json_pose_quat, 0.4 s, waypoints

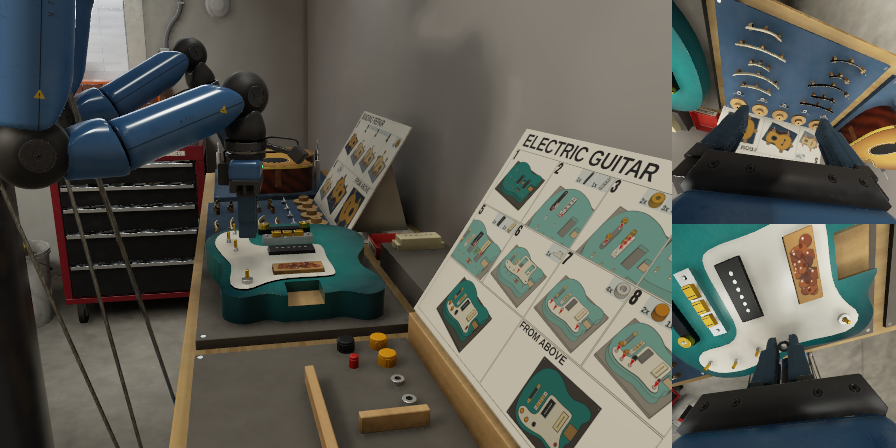R 311 -137 985, -1 1 -100, -26 -96 -1, 16. L 352 286 1065, 37 0 -93, 0 100 0, 94. Base. Camera 151 -1036 1260, 32 90 -28, 94 -33 1
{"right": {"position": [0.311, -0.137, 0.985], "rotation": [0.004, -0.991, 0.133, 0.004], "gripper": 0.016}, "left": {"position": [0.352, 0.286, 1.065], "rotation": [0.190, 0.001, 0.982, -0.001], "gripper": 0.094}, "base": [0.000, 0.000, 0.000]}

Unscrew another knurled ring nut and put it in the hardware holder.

{"right": {"position": [0.332, -0.231, 0.985], "rotation": [0.000, -0.863, 0.505, 0.000], "gripper": 0.008}}
